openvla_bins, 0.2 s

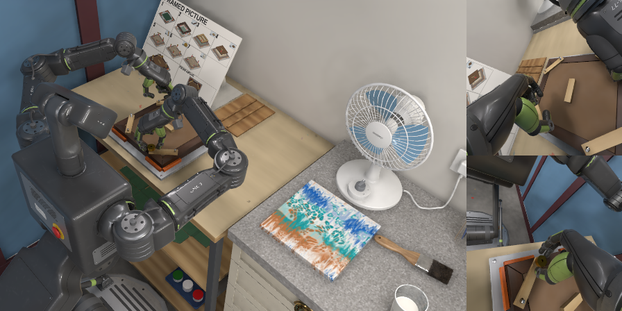R -266 -32 1609, -9 71 70, -99 -1 -11, 28, tips 15 25 124, 24 68 126, 6 68 126, -10 41 65, -21 40 59. L -254 -194 1706, -8 71 70, -100 -8 -4, 17, tips 16 -24 107, 17 -70 108, 6 -43 74, -10 -40 66, -21 -39 60. Base. Camera 1191, 8 -71 -70

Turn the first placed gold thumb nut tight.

128 128 128 134 83 83 44 128 133 128 128 123 128 128 123 128 128 127 128 128 127 129 128 128 128 128 128 128 48 128 128 128 128 128 128 128 128 128 128 128 128 128 128 128 128 128 128
